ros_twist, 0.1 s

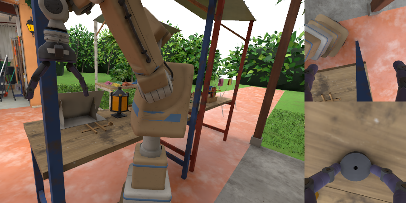R -40 -600 16, 0 0 -100, 50 87 0, 49, tips 0 -33 146, 0 33 146. L 315 283 406, 0 0 -100, 82 57 0, 126, tips 0 75 146, 0 -74 147. Base. Camera 48 732 515, -4 -97 -24, -100 2 9

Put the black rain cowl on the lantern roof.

right_twist: {linear: {x: 0.001, y: 0.005, z: 0.044}, angular: {x: 0.00, y: 0.00, z: 0.00}}
right_gripper: {position: 0.034}
right_thumb: {thumb_x: 0.000, thumb_y: 0.000, thumb_z: 0.000}
right_index: {index_x: 0.000, index_y: 0.000, index_z: 0.000}
left_twist: {linear: {x: 0.000, y: 0.000, z: 0.000}, angular: {x: 0.00, y: 0.00, z: 0.00}}
left_gripper: {position: 0.126}
left_thumb: {thumb_x: 0.000, thumb_y: 0.000, thumb_z: 0.000}
left_index: {index_x: 0.000, index_y: 0.000, index_z: 0.000}
cmd_vel: {linear: {x: 0.000, y: 0.000}, angular: {z: 0.00}}
